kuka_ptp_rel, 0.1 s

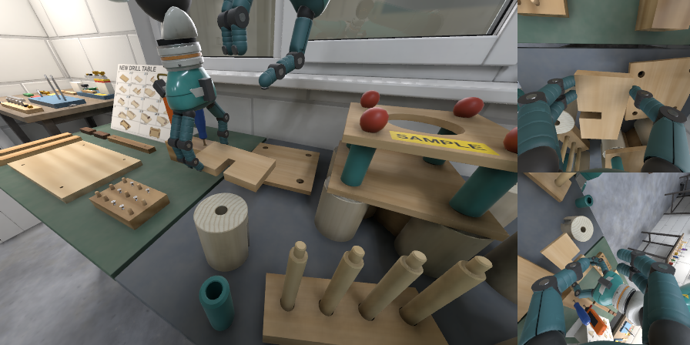R joints 84 40 -51 82 117 -88 -65, 444 5 298, -37 54 -76, -44 62 65, 39, tips 0 -29 145, 12 27 147, -12 27 147. L joints 96 47 -90 90 -88 67 34, 516 100 140, 7 -8 -99, 88 -47 10, 75, tips 0 46 146, 12 -46 147, -12 -46 147. Torso joints 473. Base. Head 0 34. Camera 196 0 303, 82 0 -57, 0 -100 0

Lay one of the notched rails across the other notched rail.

R: GRIP(39.5)
L: PTP_REL {A1 -0.73, A2 3.92, A3 1.16, A4 5.76, A5 -2.58, A6 -3.97, A7 -0.28}
L: GRIP(60.1)
